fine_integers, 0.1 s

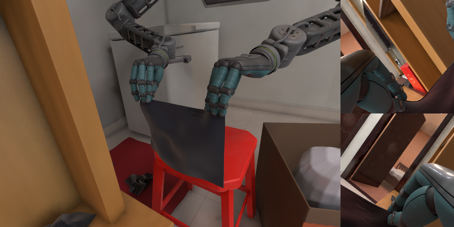R 534 -318 669, 59 -12 -80, 78 -15 60, 0, tips 16 38 124, 22 51 126, 8 49 125, -12 47 122. L 606 -160 669, 40 -45 -80, -53 60 -60, 0, tips 14 -40 124, 22 -51 126, 4 -49 126, -12 -47 122. Base. Camera 949 -189 819, -89 -16 -42, -13 99 -9
53357,-31842,66895,19923,16476,5525,0,1580,3838,12446,2170,5104,12590,805,4907,12464,-1248,4710,12208,60605,-16016,66943,-9848,26045,-8765,0,1355,-3957,12440,2202,-5071,12579,390,-4931,12561,-1247,-4690,12195,0,0,0

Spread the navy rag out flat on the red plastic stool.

54623,-32465,66377,20075,16538,5357,0,2054,7610,10398,1826,2597,11286,490,4002,11909,-1245,4694,12200,61280,-16361,66590,-9856,26073,-8712,0,2023,-7771,10333,1785,-2574,11279,504,-3740,11901,-1245,-4673,12186,0,11,0
